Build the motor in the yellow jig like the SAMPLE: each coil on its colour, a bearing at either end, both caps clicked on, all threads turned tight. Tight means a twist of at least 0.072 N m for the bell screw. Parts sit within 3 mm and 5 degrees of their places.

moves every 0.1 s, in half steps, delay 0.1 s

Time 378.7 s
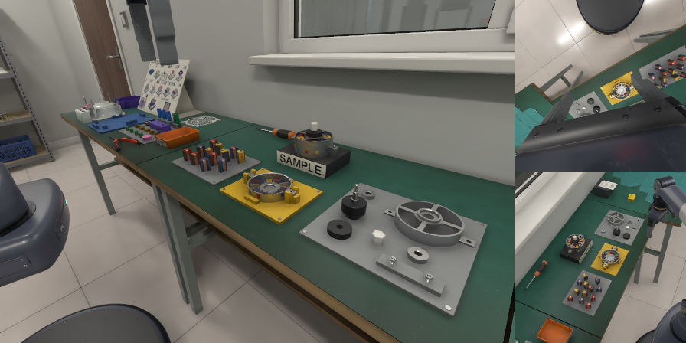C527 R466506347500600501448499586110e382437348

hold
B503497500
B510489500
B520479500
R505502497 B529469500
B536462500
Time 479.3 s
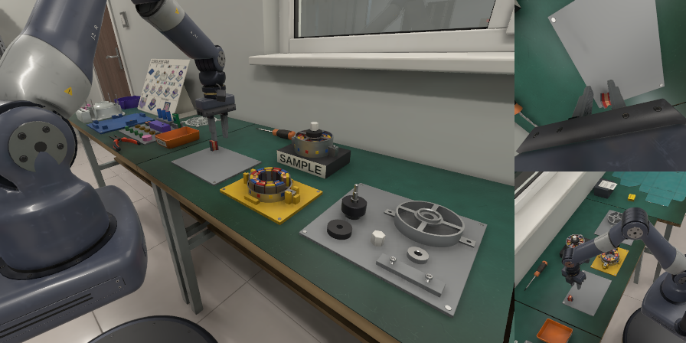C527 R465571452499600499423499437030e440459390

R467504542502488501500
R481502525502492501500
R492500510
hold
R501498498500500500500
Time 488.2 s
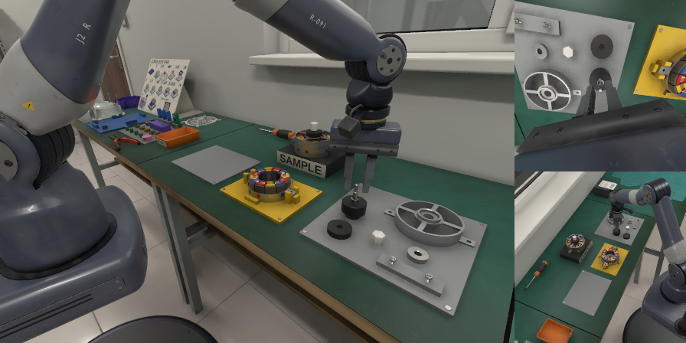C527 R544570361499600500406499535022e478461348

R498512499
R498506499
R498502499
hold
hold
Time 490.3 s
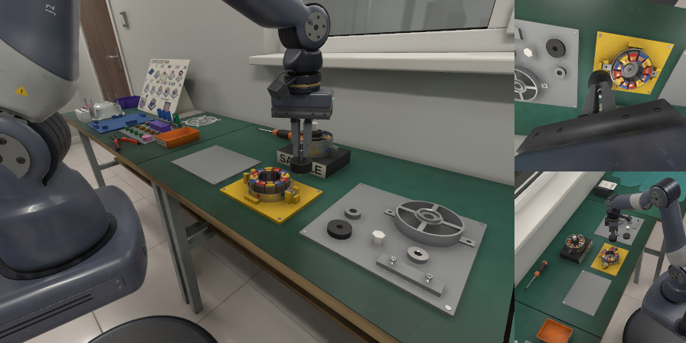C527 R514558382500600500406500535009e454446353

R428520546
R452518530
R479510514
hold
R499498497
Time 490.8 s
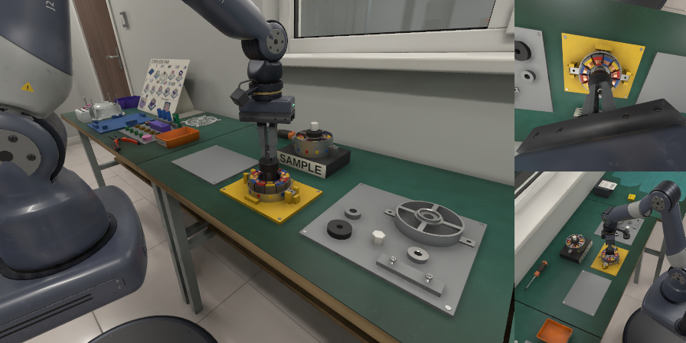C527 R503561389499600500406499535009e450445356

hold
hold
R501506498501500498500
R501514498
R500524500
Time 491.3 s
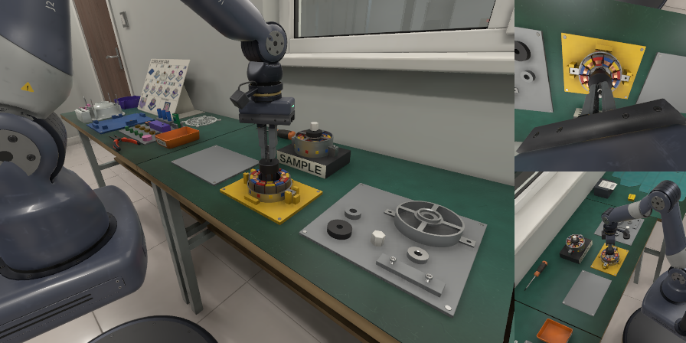C527 R503563389500600501406500535009e450445357

R500528500
R499528497
R499522497
R499516497
R500510500
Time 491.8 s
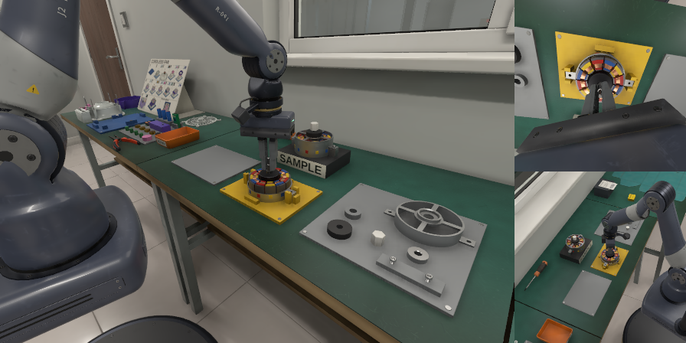C527 R503570389500600500406500535009e454448359

R498508499
R498506499
hold
hold
R501500498502500501511
hold
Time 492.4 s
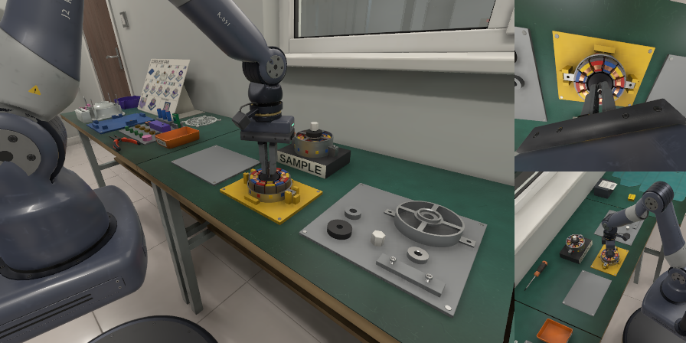C527 R503572389500600500406500535009e455449360

hold
hold
R498496499
R498486499
R501474498
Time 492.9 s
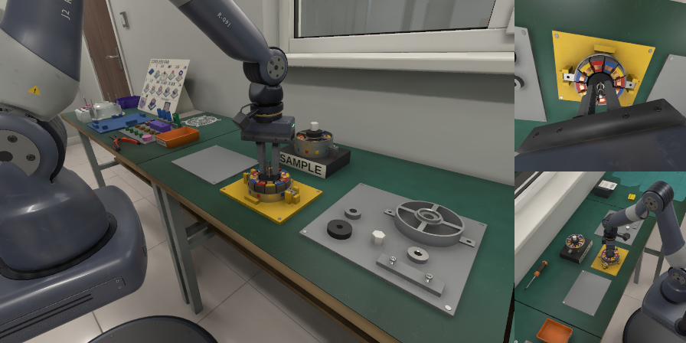C527 R503571389500600501406499535020e455448359

R511460493
R524450485500498500529
R544446475500496500500
R565452463500496500500
R590468450500494500500
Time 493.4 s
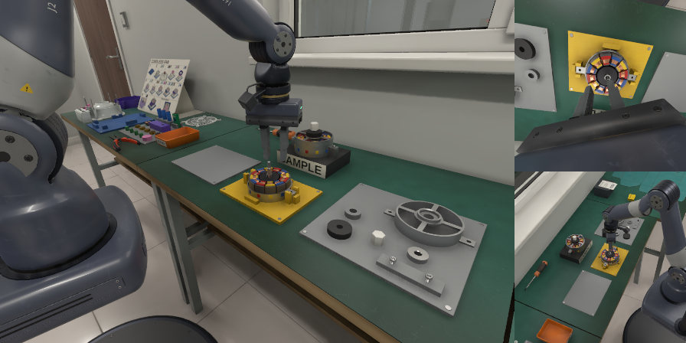C527 R508561386500600501406499533032e452446355

R606488440498492499500
R618508436498492499500
R621520435500492500500
R616532435500492500500
R618538436498492499500
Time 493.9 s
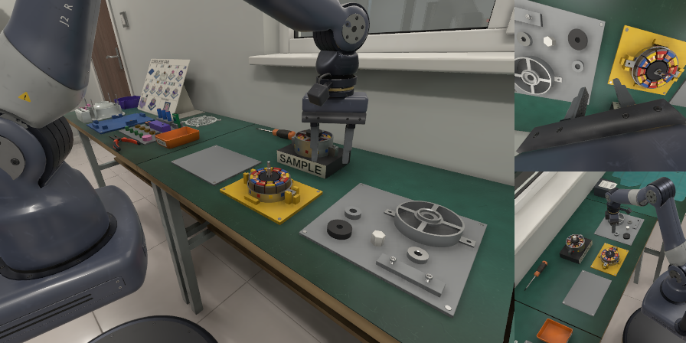C527 R540560369499600502404498526049e473458350

R618542436498492499500
R611540440501492498500
R595538447501494498500
R580536457499494497500
R553526473
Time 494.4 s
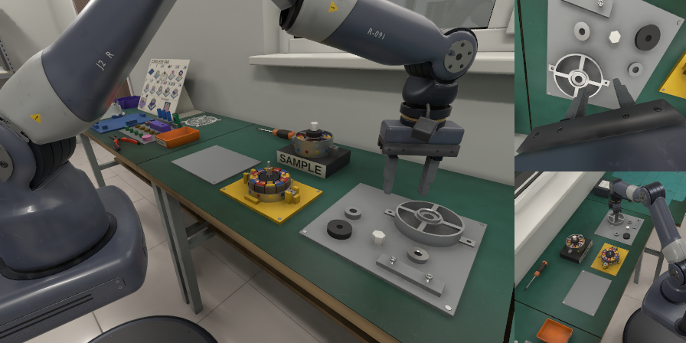C527 R569571353498600501402498519049e493480344

R531516483
R513506494
hold
hold
hold
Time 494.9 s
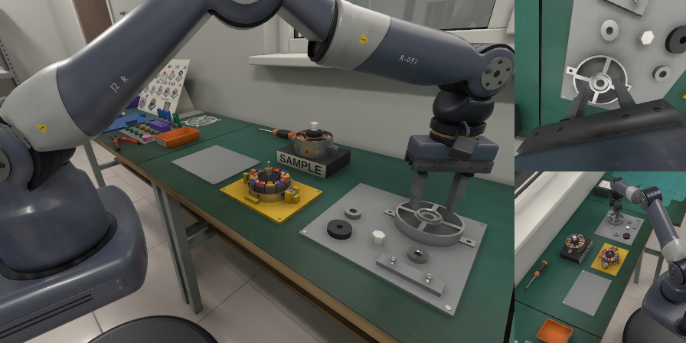C527 R575574349499600501402499518049e496485343

R500508500500498500500
R499516502
R499518502
R498512499
R498508499
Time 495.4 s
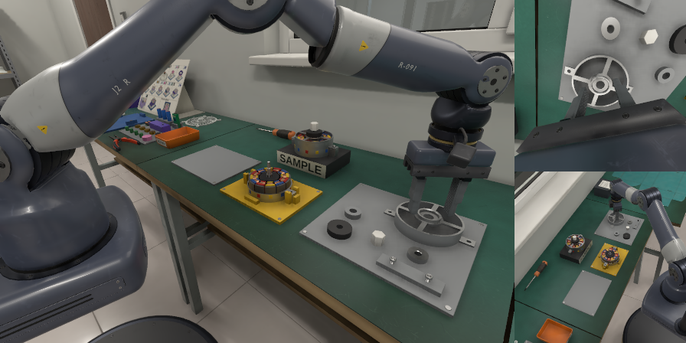C527 R575577350499600501402499517049e497486343

R498504499
hold
hold
R498498499500500500460
R498498499500500500460
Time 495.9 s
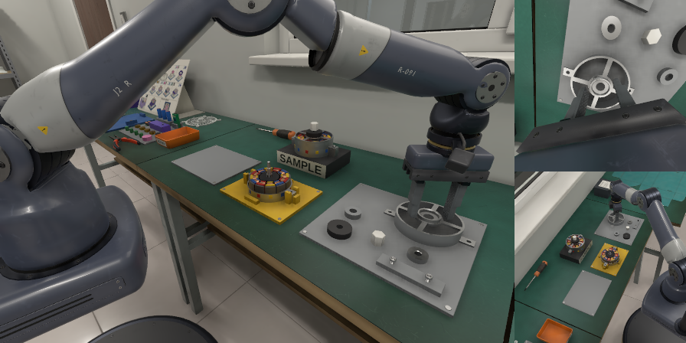C527 R575578350499600501402499517049e497487343

R498498499500500500460
R498498499500500500463
hold
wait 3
R498488499
R497476501
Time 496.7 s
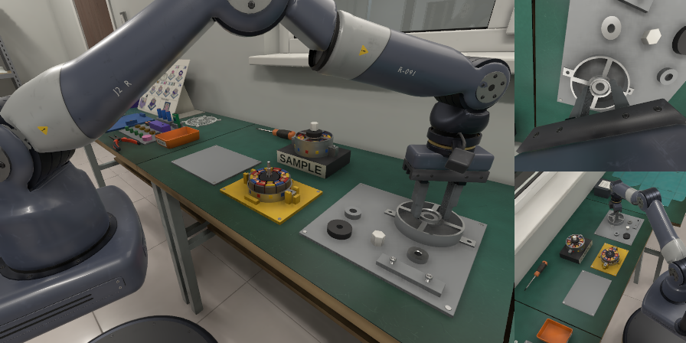C527 R575578350499600501402499517037e497487343

R488456504
R475440513
R454430525
R431426536
R408428548
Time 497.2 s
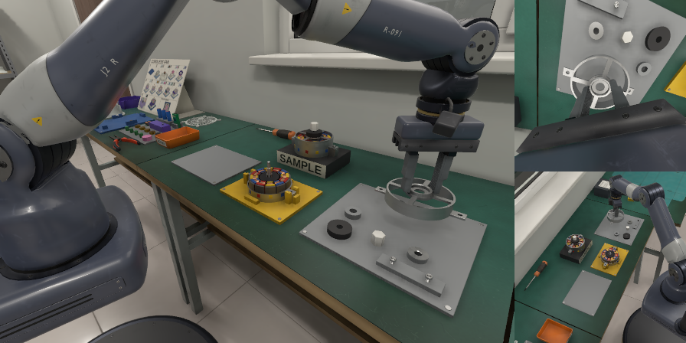C527 R566563355500600501402499517037e488472345

R389432556
R381446562
R380464563
R378482563
R378492563
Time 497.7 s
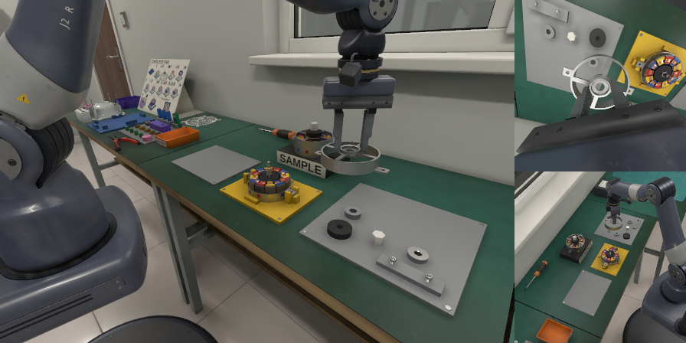C527 R538551370500600500402500518037e468454349

R381496562
R385498561
R398502553
R422506539
R446518529
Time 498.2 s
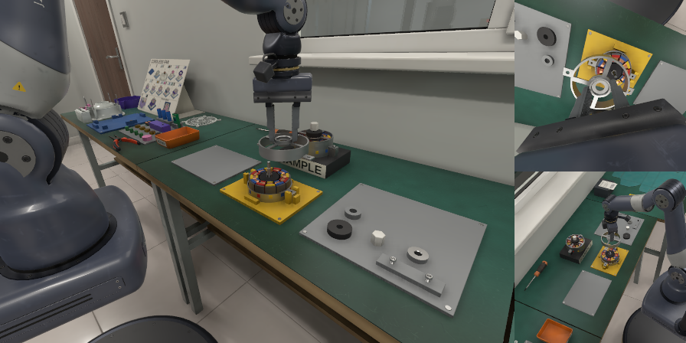C527 R509551386499600500402499518037e449444353

R469530517
R485540508
R495542503
R500534500
R501522498
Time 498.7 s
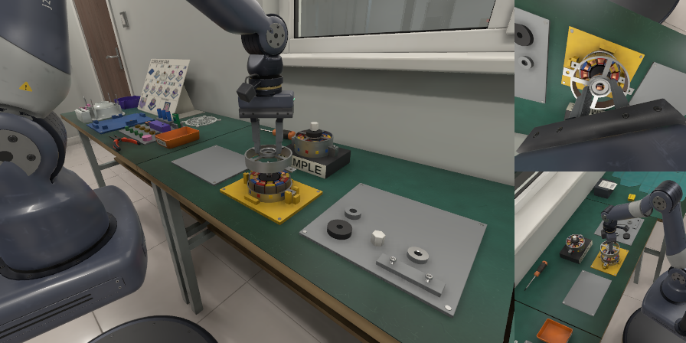C527 R503561389499600500402499518037e450445356

R499512497
hold
hold
hold
R501506498
R501514498
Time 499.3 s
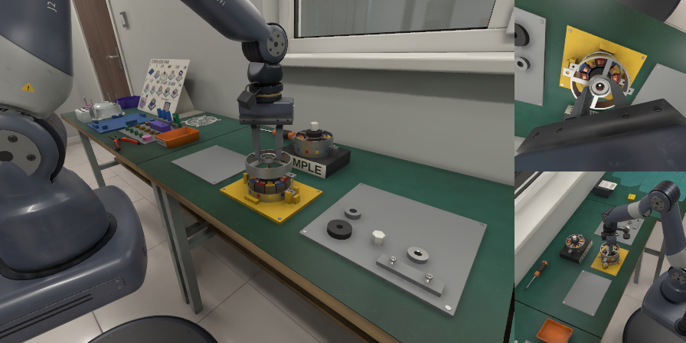C527 R503562389499600500402499518037e450446357

R501522498
R500522500501500498500
R500522500
R499520497
R499518497
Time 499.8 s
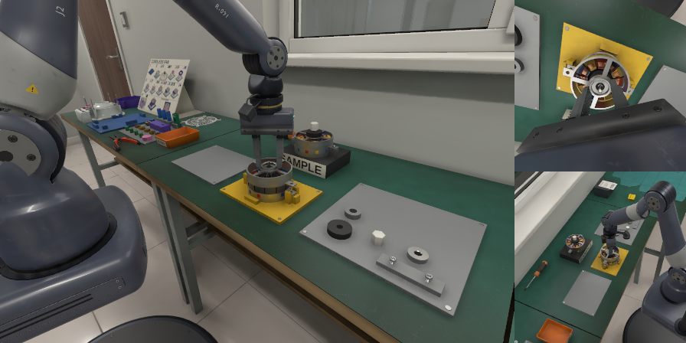C527 R503569389500600500402500518037e454448359

R500514500
R500510500
R500506500
R500504500
hold
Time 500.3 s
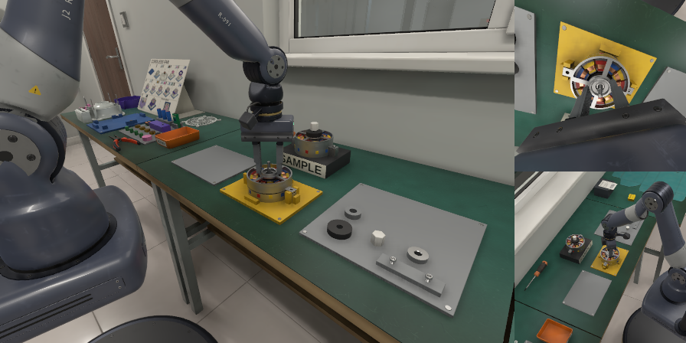C527 R503572389499600500402499518037e456449360

hold
R500500500500498500510
R500500500500498500508
hold
hold
R499492497
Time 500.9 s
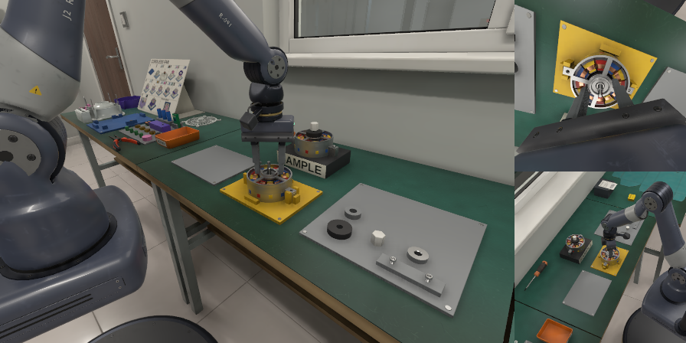C527 R503572389499600500401499517045e456449360

R499480497
R504464493
R513450485
R527444471500500500497
R544446456
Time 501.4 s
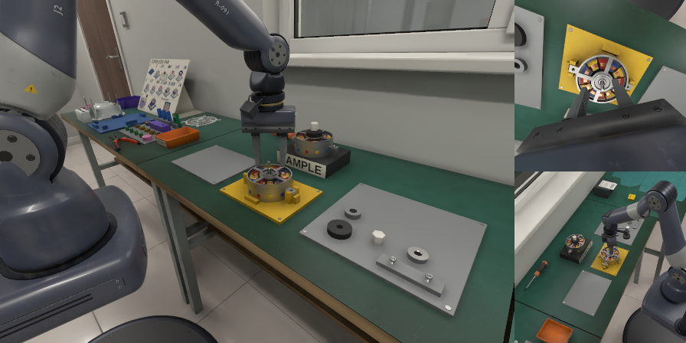C527 R504565388499600500401499517045e453447357

R563462437
R582482418
R591506410
R594522407
R597536404
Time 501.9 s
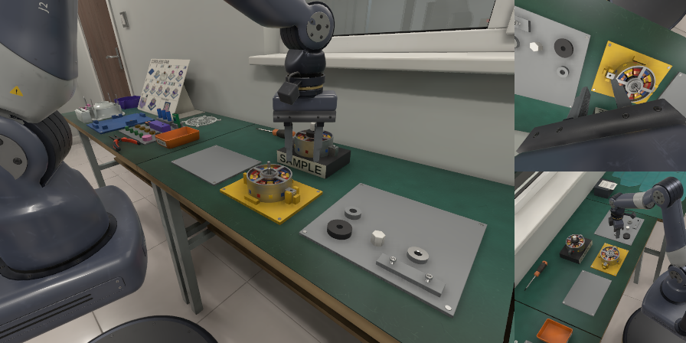C527 R522557370499600501401499517042e458448349

R595546405
R597552404
R594554407
R587552415
R571548431
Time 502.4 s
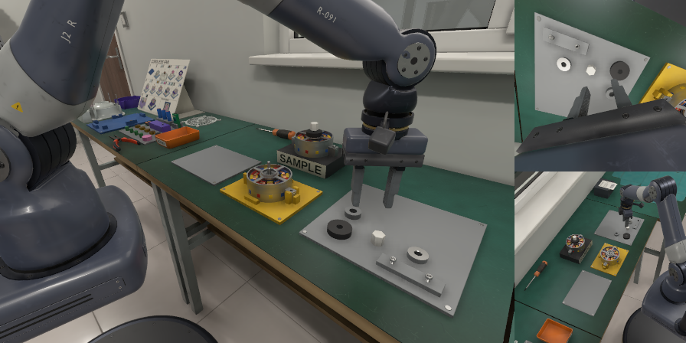C527 R550571342499600501401499517042e483466338

R554540446
R535528465
R518514483
hold
hold
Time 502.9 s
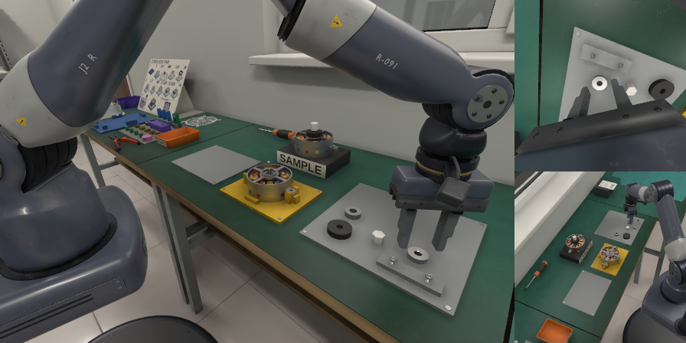C527 R561579331499600501401499517042e490474333

hold
hold
hold
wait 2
R498506499
R498514499
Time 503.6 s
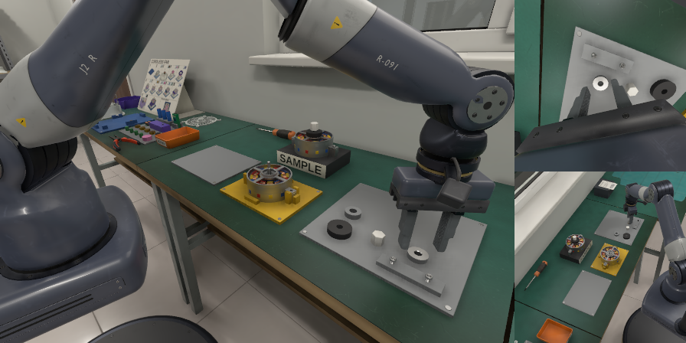C527 R561579331500600501401500517042e490474334

R497516501
R497512501
R498508499
hold
hold
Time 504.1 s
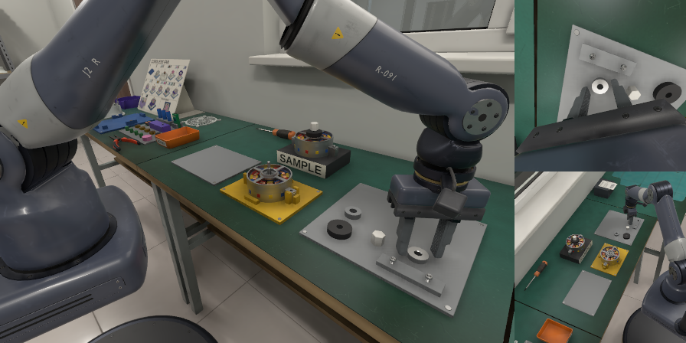C527 R561583331499600501401499517042e491476334

R498498499500502500460
R498498499500502500460
R498498499500500500460
hold
hold
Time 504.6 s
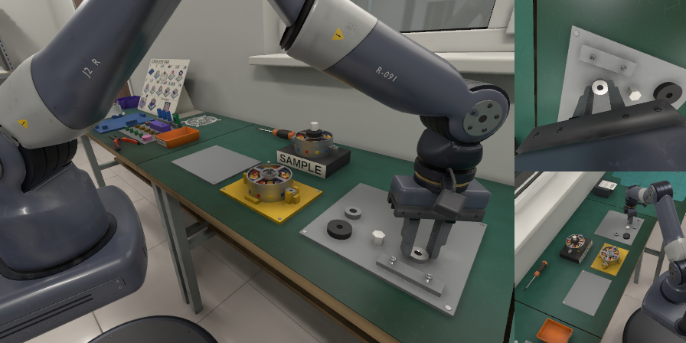C527 R561583331499600501402499517028e491476334

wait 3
R500490500
R497480501
R489464509
R479450518
R463438536
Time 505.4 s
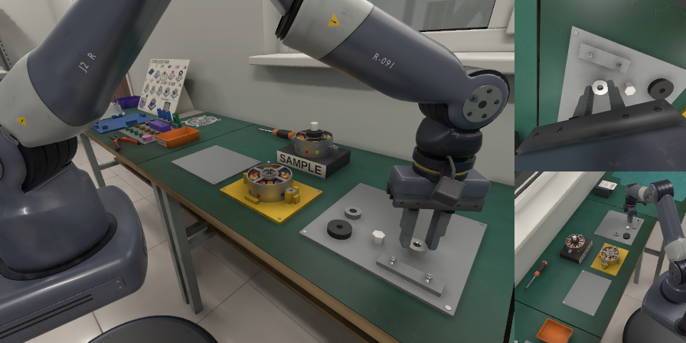C527 R560577333500600501402499517028e489473334

R443434553
R424432572
R411434584
R405442591
R401452594
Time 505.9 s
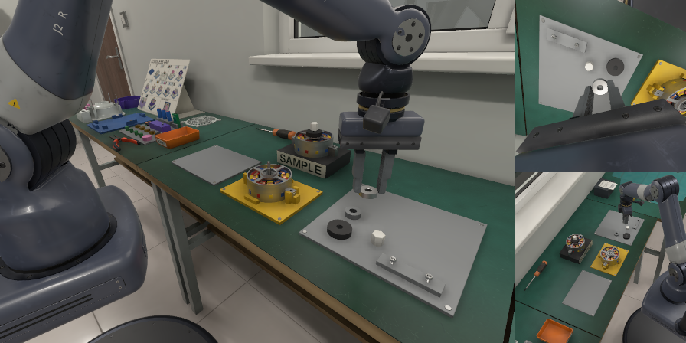C527 R542560350500600500402500517028e473457341

R401470596
R404488592
R401502594
R407514589
R419522579
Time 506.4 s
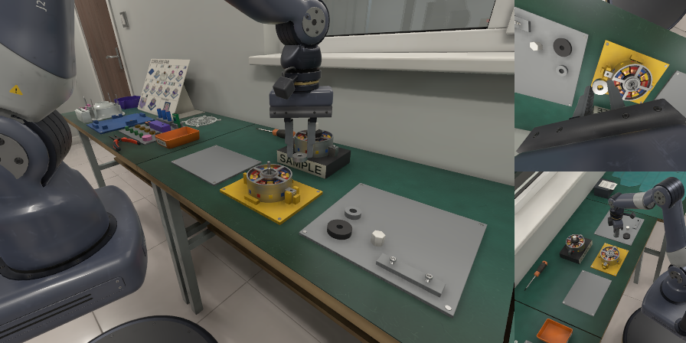C527 R516556376500600500402500517028e455446350

R436522561
R456518542
R475512525
R488506511
R495502503
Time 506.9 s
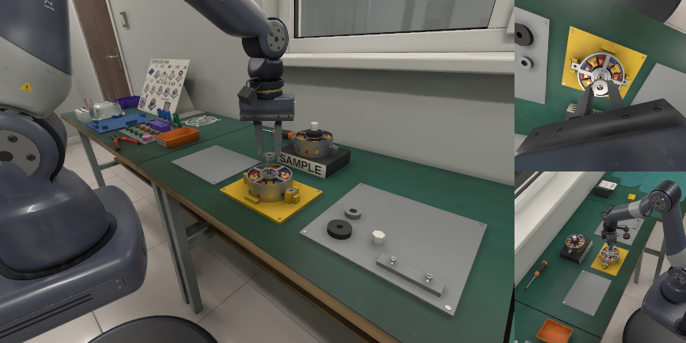C527 R503561389499600500402499517028e450445356

hold
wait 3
R501500496
hold
hold
hold
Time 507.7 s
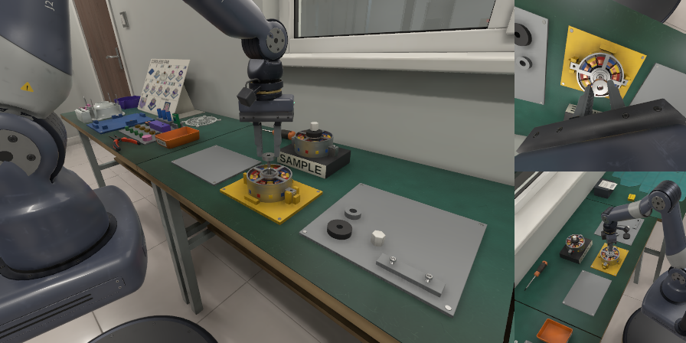C527 R503561389499600500402499517028e450445356

R500506500501500498500
R500514500
R498522499
R499526497
R501524498
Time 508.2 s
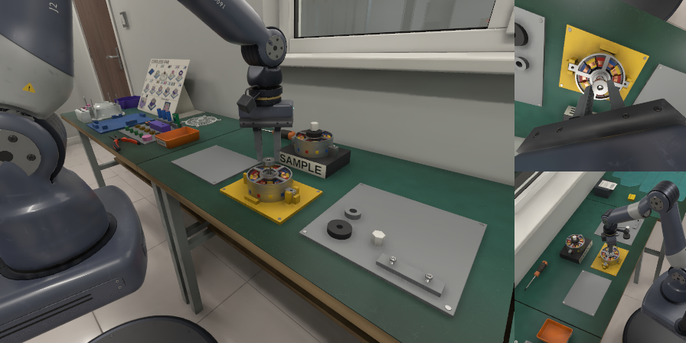C527 R503565389500600500402500517028e451446357

R501520498
R501518498
R501514498
R498510499
R500508500
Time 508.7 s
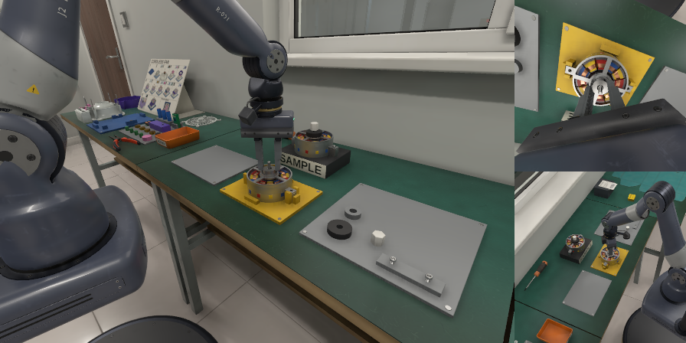C527 R503569389500600500402500517028e454448359

R501506498
hold
hold
R500500500500500500510
R500500500500500500509
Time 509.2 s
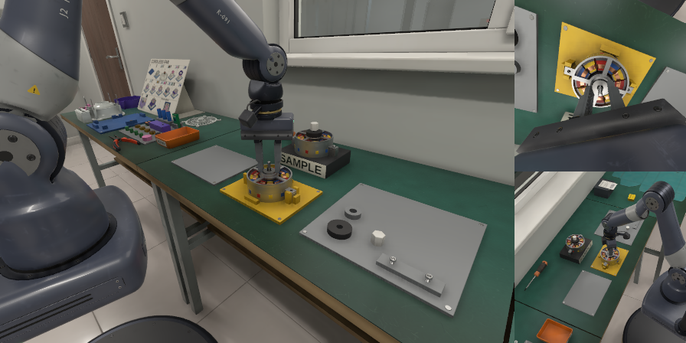C527 R503571389500600500402500517028e455448360

hold
hold
R499496497
R499486497
R501472496
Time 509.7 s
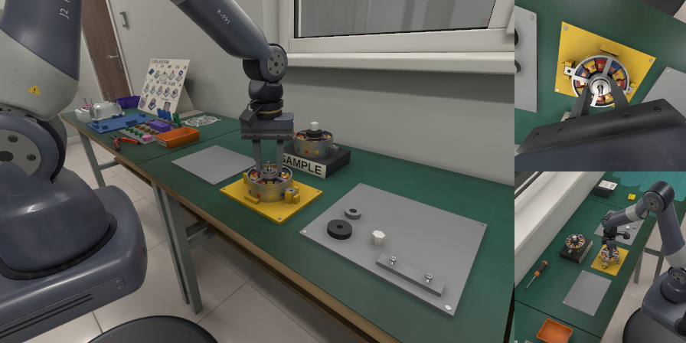C527 R503570389500600500402500517037e455448360

R509454484502496501500
R521444469500490500483
R539448446500482500500
R557462424500476500500
R570484403500468500500
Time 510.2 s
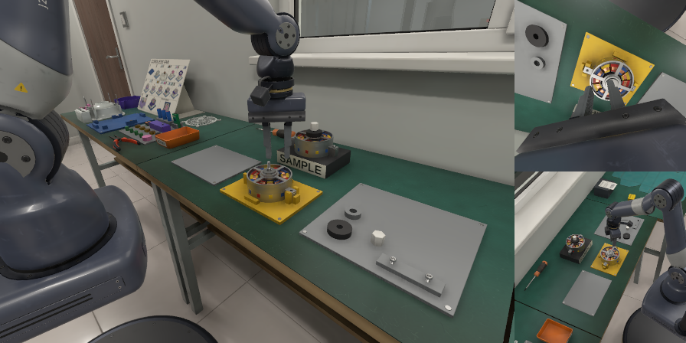C527 R512557378500600501400500505020e452445351

R578506391500464500500
R584528387498464499500
R586544385498462499500
R583550389498462499500
R581552390499464497500
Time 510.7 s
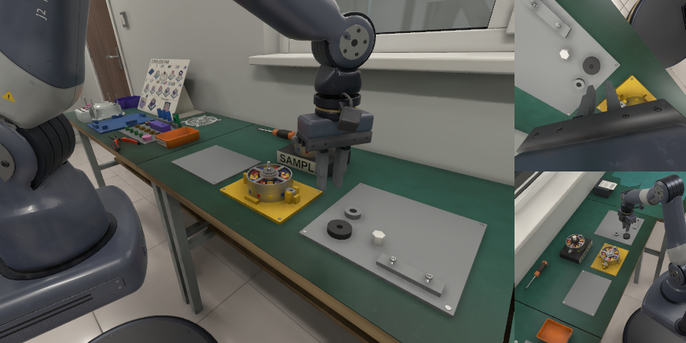C527 R531564351499600501403499474020e464450343

R575554401499468497500
R564552416498472499500
R542538442498480499500
R525524464499488497500
R511510485
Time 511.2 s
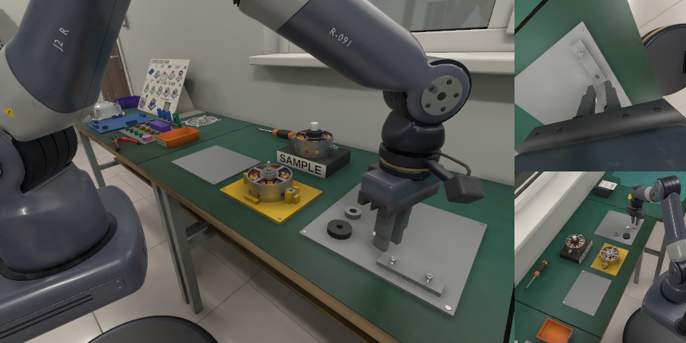C527 R548576328499600501413500450020e482464332

R503504497
hold
R499500502500500500500
R498498499
hold
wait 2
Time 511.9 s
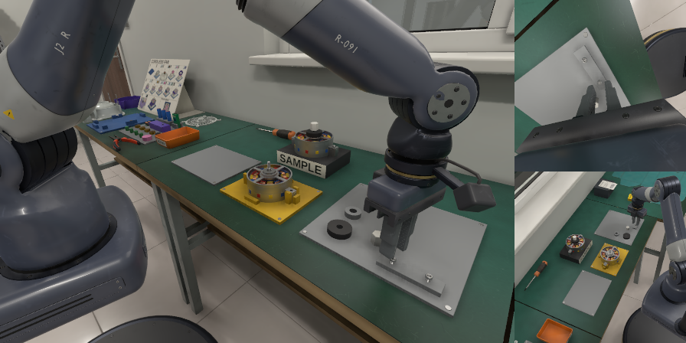C527 R548577327500600501414500450020e482465332

R499498502
hold
R497500501
hold
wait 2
R500506500
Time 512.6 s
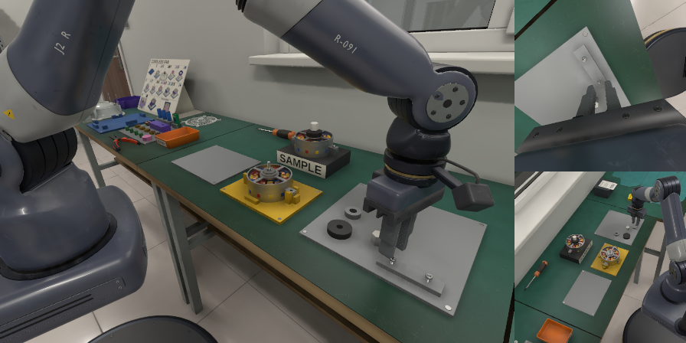C527 R548577328500600501414500450020e482465332

R500514500
R498516499
R498512499
R498508499
hold
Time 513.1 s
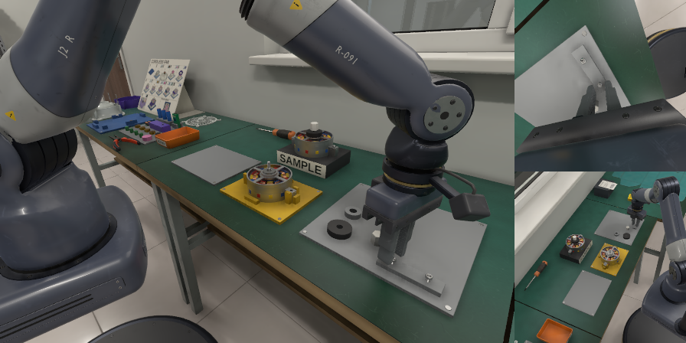C527 R548581328500600501414500450020e484467332

hold
R498500499500500500480
hold
hold
hold
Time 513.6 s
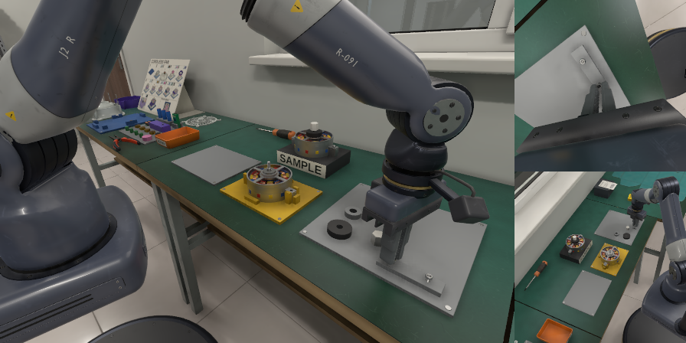C527 R548581328499600501414500450008e484467332

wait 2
R497490501
R497480501
R491478510500498500500
R482476522500496500500
R465464541500490500500
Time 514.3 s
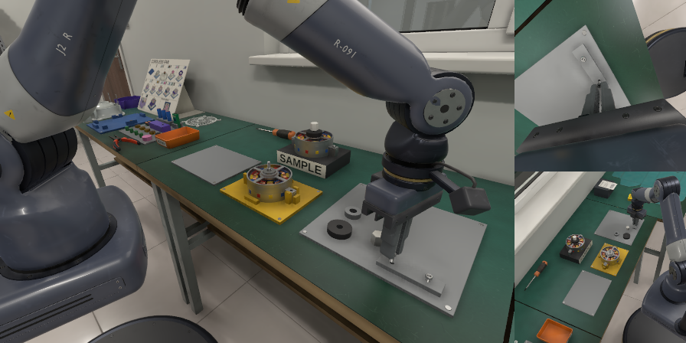C527 R547578329499600501414500449008e482465332

R450448561500486500500
R432440583500482500500
R419438598500478500500
R409436609502476501500
R406438612501474503500
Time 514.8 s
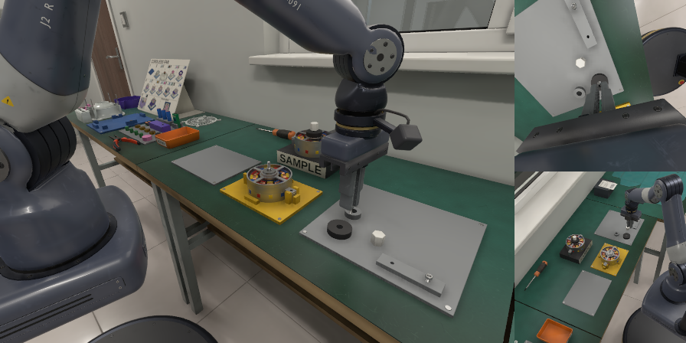C527 R531563350500600500423500436008e463449343

R405450614501474503500
R407462615502474501500
R407482615502474501500
R410500611501476503500
R417522605499478502500
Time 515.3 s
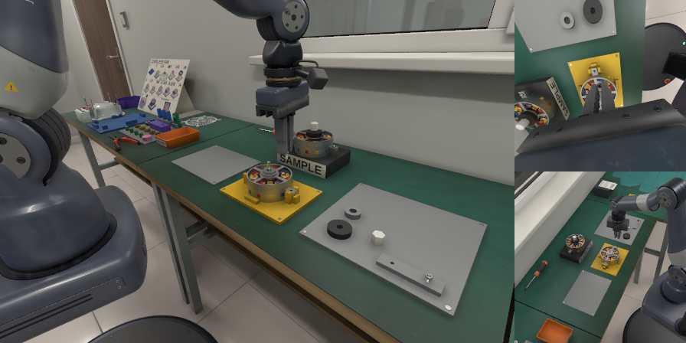C527 R509553378500600500439500421008e447443350

R428536590502480501500
R446546568502484501500
R460552550502488501500
R478554528
R490550511
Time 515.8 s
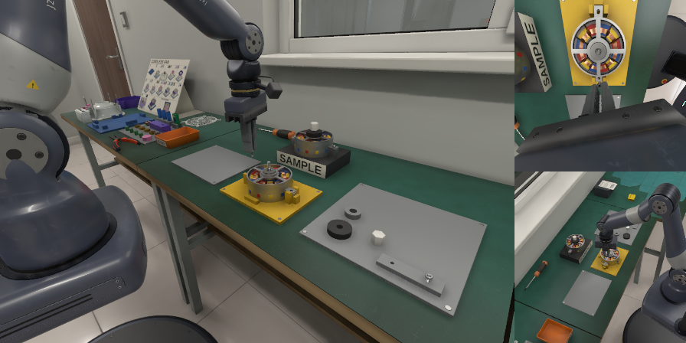C527 R492563400500600500453500412008e445445361

R497536501
R500524500500498500500
R501510498
hold
hold
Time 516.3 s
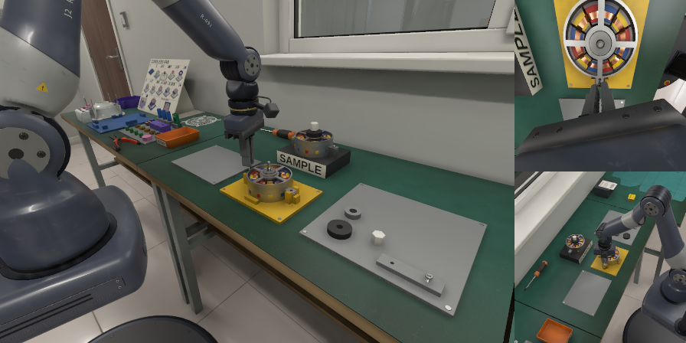C527 R490572401499600500454500411008e449448365

hold
hold
hold
R501500498
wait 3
R501502498503500505500
R501508496506500508500
R501512496
R499514497501500503500
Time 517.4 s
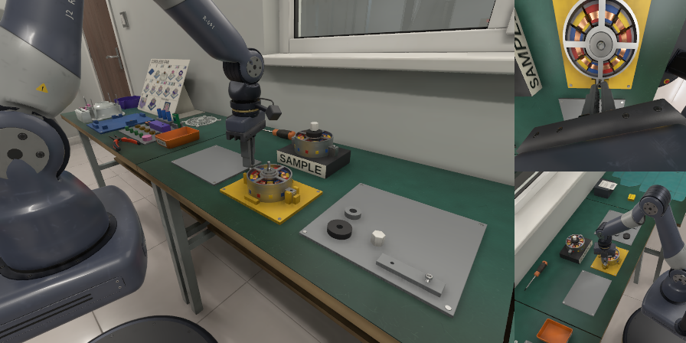C527 R491573401496600502454500411008e452449365

R498512499
R501510498
R501508498
R498506499
hold
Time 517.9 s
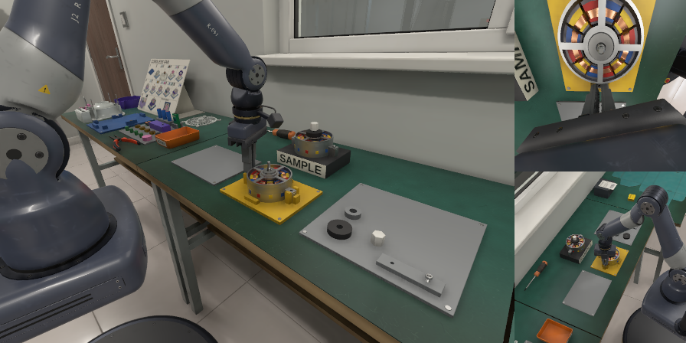C527 R491576401495600503454500411008e453450367

R501500498
hold
hold
R500500500500536500500
R502500501500570500500
R502500501500582500500
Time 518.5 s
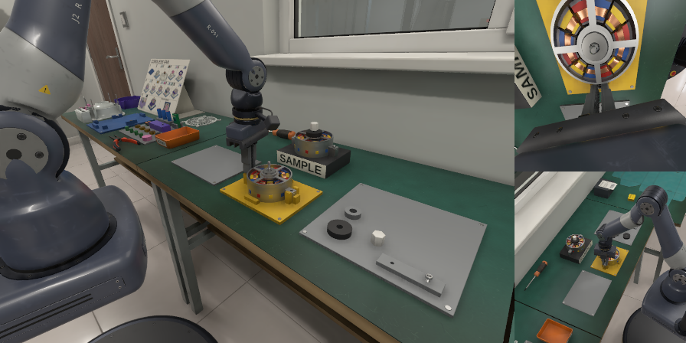C527 R491576401496600503439500421008e453450367

R502500501500576500510
R502500501500548500506
hold
hold
R499496497500500500500
